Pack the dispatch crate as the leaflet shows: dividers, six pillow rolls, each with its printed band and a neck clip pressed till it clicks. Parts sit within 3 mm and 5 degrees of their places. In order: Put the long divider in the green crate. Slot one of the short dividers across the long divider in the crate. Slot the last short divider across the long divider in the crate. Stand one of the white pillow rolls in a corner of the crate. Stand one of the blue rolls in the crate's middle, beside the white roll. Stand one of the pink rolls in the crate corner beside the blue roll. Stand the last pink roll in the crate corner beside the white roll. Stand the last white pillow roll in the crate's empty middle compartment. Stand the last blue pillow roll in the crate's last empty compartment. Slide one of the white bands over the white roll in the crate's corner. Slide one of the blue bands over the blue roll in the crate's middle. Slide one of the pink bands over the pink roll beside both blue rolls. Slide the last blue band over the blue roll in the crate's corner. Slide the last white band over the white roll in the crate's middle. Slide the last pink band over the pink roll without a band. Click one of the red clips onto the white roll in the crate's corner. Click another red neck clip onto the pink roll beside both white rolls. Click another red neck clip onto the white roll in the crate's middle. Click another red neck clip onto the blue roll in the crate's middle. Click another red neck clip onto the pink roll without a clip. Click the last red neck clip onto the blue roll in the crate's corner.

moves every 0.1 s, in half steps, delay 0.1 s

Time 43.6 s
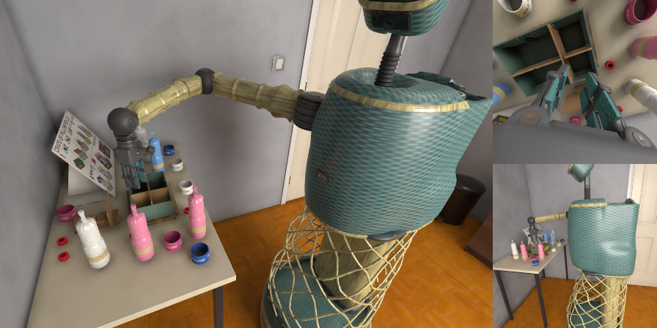C532 R403642440501600500477500403032e456578548

R472502476501536502500
R472502476498538501500
R469500476498538501500
R470500478500536500500
R471500475500536500500
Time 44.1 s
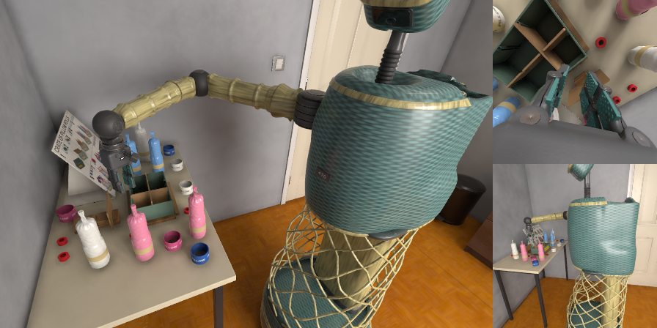C532 R394643433500600500444500417032e451578540

R471502475500538503500
R471504475500538503500
R472504476500536500500
R472506476500536500500e486508468
R473508478500532500500
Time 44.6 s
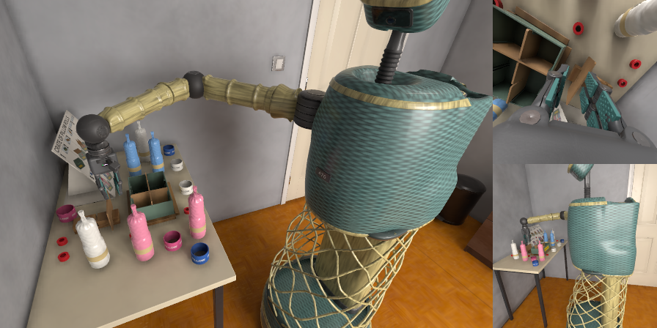C532 R386644427500600500418500442032e446578531

R478510481500528500500
R485508487498520501500
R492512493500512503500
R498506497
R501502494500500500500
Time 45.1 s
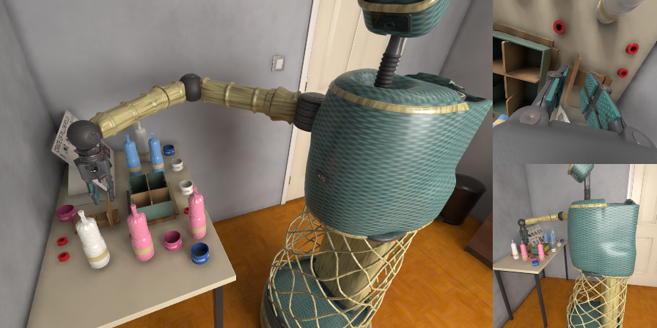C532 R381647423500600500408500460032e444579525

R500498497
R502498499
hold
hold
hold
R502518499500500500486
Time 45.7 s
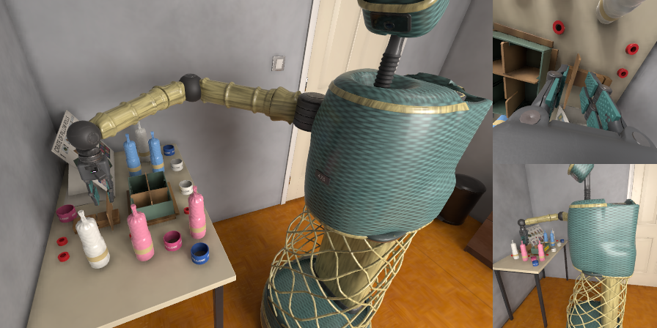C532 R381647423500600500409500459032e444580525

R502536499
R502546499
R502546499
R502536499
R500520500
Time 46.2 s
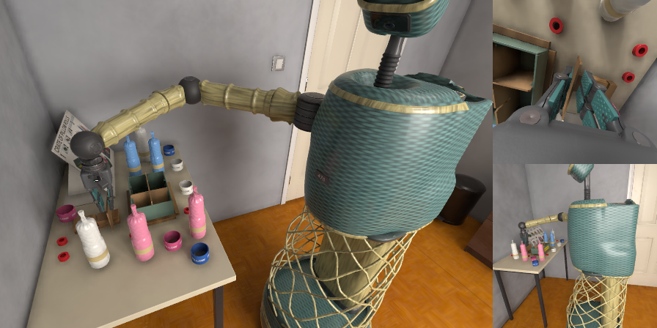C532 R381656423500600500409500459018e443582524

R500508500
hold
hold
R502498499500500500482
hold
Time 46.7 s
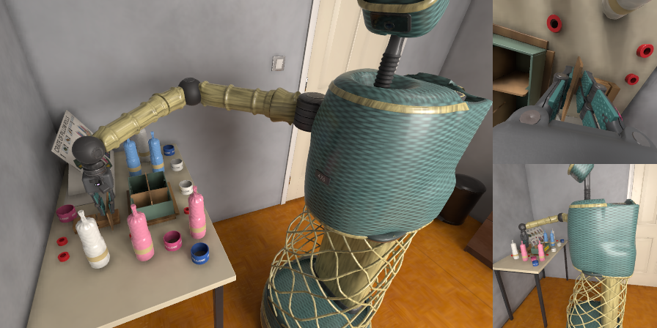C532 R381659423500600500409500459018e443583524

hold
hold
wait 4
R502476499e502498503
R503450500e503490508
R507426510500492500500e508478517
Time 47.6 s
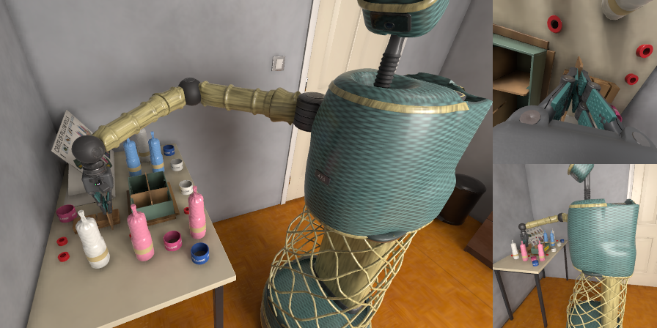C532 R381657423500600500409500459003e443583524

R512416516500482500500
R518428524502474499500
R522448531502468499500
R523466533500464500500
R522476536500464500500
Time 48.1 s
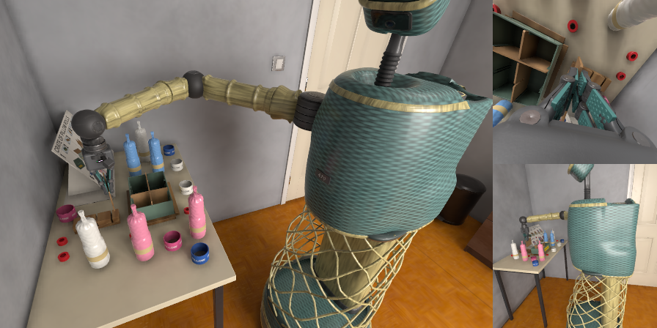C532 R385639428500600500418500443003e446577531

R522482536502464499500
R524486535502466499500
R523490533500466500500
R521494534500464500500
R522496536500464500500
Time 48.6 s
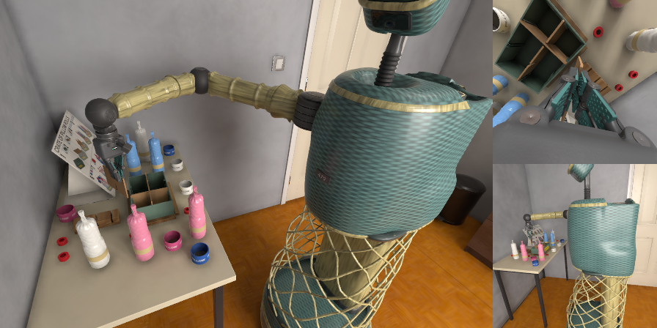C532 R391634438500600500442500419003e452575541

R524496535502466499500
R523498533503466500500e520506530
R523500533500464500500e523512533
R522502536500464500500
R524502535500466500500
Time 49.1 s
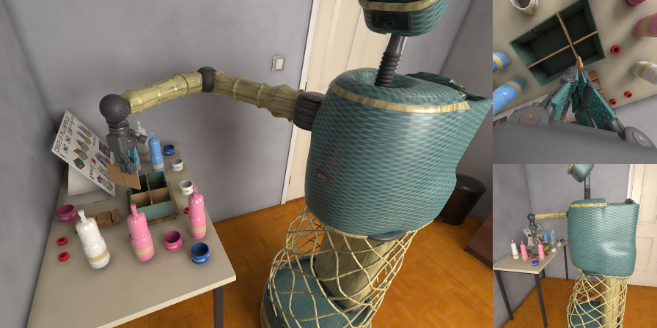C532 R397634448500600500473500404003e458577551

R523502533502466499500
R523502533502466499500
R523502533500466497500
R524502535501464494500
R523504533501464492500
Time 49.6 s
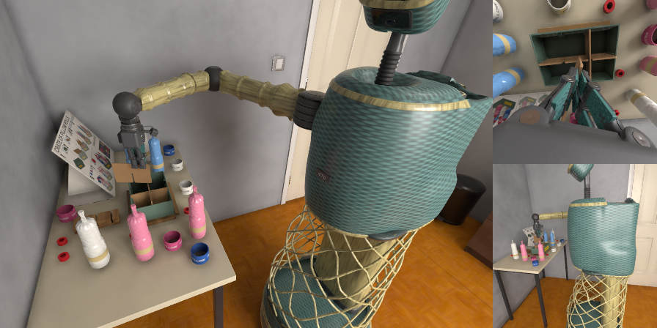C532 R403635458501600500506500400003e465577560

R523504533503466490500
R520504530503470490500
R518502524504474492500
R512500516502482496500
R507500510502490499500
